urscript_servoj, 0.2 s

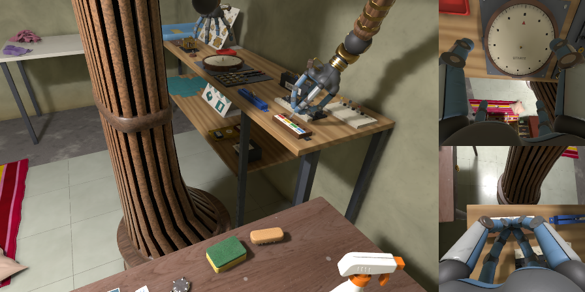R joints 59 78 -143 90 112 -55 -19, 384 -364 992, -49 29 -82, 75 62 -22, 9, tips 0 -14 178, 14 -1 177, 0 15 179, -15 -1 178. L joints -36 31 85 101 -32 -102 74, 550 461 1071, 0 0 -100, 64 -77 0, 195, tips 0 110 179, 110 0 179, 0 -110 179, -110 0 179. Torso joints 709. Base. Camera -395 -981 1447, 47 69 -55, 82 -57 0
servoj([1.0368, 1.3571, -2.5003, 1.5771, 1.9538, -0.9603, -0.3317]) # right
rq_move(243) # right
set_thumb([0.000, -0.014, 0.178]) # right
set_index([0.014, -0.001, 0.177]) # right
set_middle([0.000, 0.015, 0.179]) # right
set_ring([-0.015, -0.001, 0.178]) # right
servoj([-0.6295, 0.5462, 1.4876, 1.7579, -0.5536, -1.7735, 1.2981]) # left
rq_move(0) # left
set_thumb([0.000, 0.110, 0.179]) # left
set_index([0.110, 0.000, 0.179]) # left
set_middle([0.000, -0.110, 0.179]) # left
set_ring([-0.110, 0.000, 0.179]) # left
set_torso([0.709])
set_base([0.000, 0.000, 0.0000])

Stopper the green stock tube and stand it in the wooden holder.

servoj([1.0705, 1.3570, -2.4912, 1.6281, 1.7530, -0.8615, -0.1977]) # right
rq_move(255) # right
set_thumb([0.000, -0.010, 0.176]) # right
set_index([0.010, -0.001, 0.175]) # right
set_middle([0.000, 0.007, 0.175]) # right
set_ring([-0.010, -0.001, 0.176]) # right
servoj([-0.6314, 0.5462, 1.4882, 1.7604, -0.5537, -1.7748, 1.2980]) # left
set_base([0.000, 0.000, -0.0003])
